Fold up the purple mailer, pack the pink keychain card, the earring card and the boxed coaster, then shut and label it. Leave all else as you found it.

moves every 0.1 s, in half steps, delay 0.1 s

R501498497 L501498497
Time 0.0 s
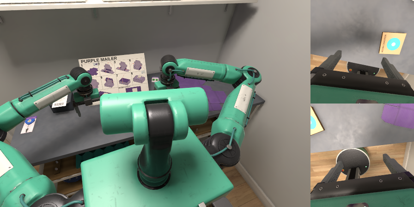C542 R520640406501600500592499540110e611599406 L423654398500600499591500541110e363612329

B501497497
B503488488
B505476476
B508464464
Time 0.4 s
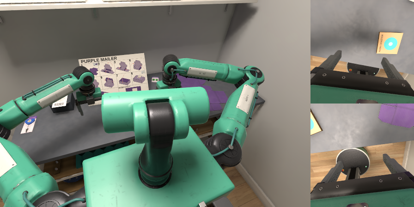C542 R524639407501600500593499538110e614599406 L427654401501600499592499539110e365612333

B510454453
L506498501 B511446445
B512440439
B512437436
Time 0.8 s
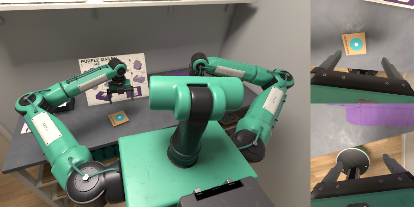C542 R567640417501600500598499522110e656599399 L470654427500600499597500523110e398612371

B512436434
B512437435
B512441440
B511447446
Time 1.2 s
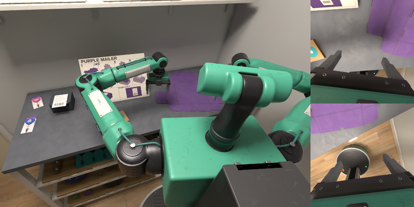C542 R609640418500600500600500505110e689599388 L516654445500600499600500506110e430612398

B509456455
B507467466
B505478477
B502490489
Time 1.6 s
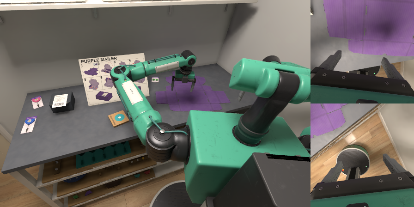C542 R641640415500600500600500492110e721599372 L552653453499600499600501493110e466612421

hold
hold
hold
hold
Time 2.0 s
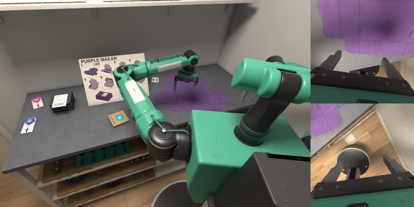C542 R641639414501600500600499492110e722599371 L552654453500600499600500493110e467612421

R468514506500500500492 L505506516500516500500
R432526513500498500483 L506514532500532500500
R415534516 L505520542500538500500
R418532517500498500492e446496568 L505520542500538500500
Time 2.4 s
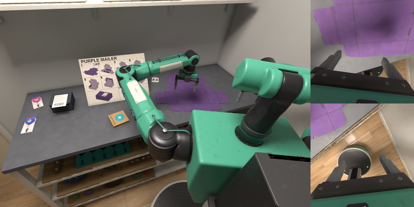C542 R631645417501600499600499493093e715599382 L554656459500600499597500475110e470614423

R420532513e442496566 L510516538502538499500
R420532513501500502492e440502562 L510516538502538499500
R420532513501498502500e439510561 L509518540503538501500
R422532515501498502492e437510557 L509518540503538501500
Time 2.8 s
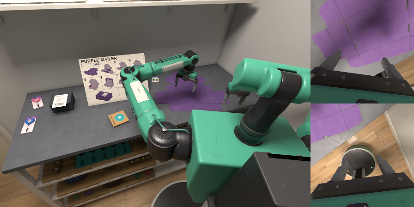C542 R616651420501600500600499493077e706598392 L556660467500600499587500451110e474615424

R422532515e435510554 L510516538502538499500
R422534515501498502491e431514552 L510518538500538500500
R420532516e427516549 L509518540501538502500
R422532515500500500492e427512545 L509516540503538501500
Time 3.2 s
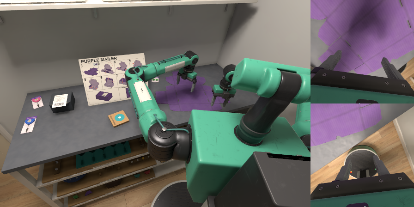C542 R599658425500600500600500495060e691600404 L558664476500600499570499429110e479617427

R422532515500500500500 L509516540502538499500
R422532515501498502492 L510518538502538499500
R423532514 L509520537500538500500
R426534514501498502494 L510522534501538502500
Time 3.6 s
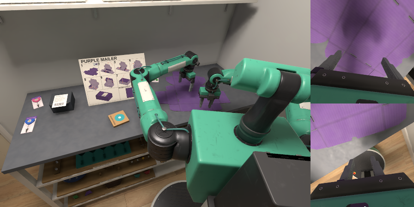C542 R583666429500600499600500495044e675603413 L560669485500600499547500412110e486619429

R433542514 L509526530503536501500
R445550511 L508534523502536499500
R469560508 L504546514500538500500e519518504
R489562505 L502552503501536502500
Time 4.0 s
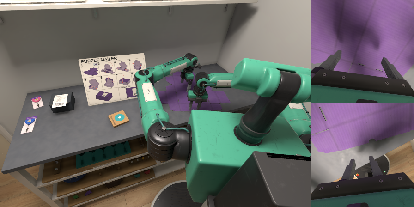C542 R569676432500600499600500496038e661609419 L562676491500600499521499402110e491622430

R501546502 L500538500503522501500
R501524497 L501522497
R501514497 L501514497
R501514497 L501514497500500500500
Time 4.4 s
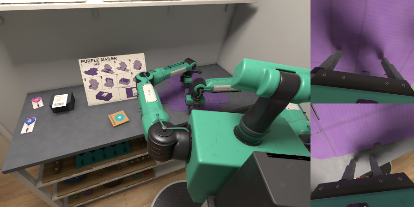C542 R569685433500600500600500496038e659615420 L562684491500600500507500400110e492625430

R502514499 L499514498
R502514499 L499514498
R499516498 L500512500
R499520498 L502514499
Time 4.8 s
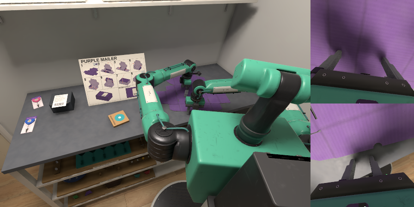C542 R569686433500600500600500496038e659616420 L562686491500600500507500400110e492627430

hold
hold
R500512507 L502520499
R499502517 L501526497
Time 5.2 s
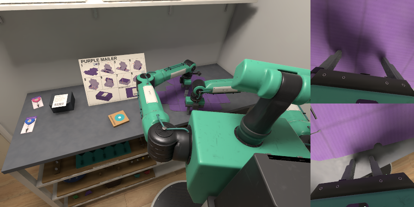C542 R569686433501600500600499496038e658616420 L562686491500600499507499400110e493628430

R498500527 L502532496
R497500525e496494500 L501534494
R499500520e496494500 L502536492
R499500517502500503500e504504500
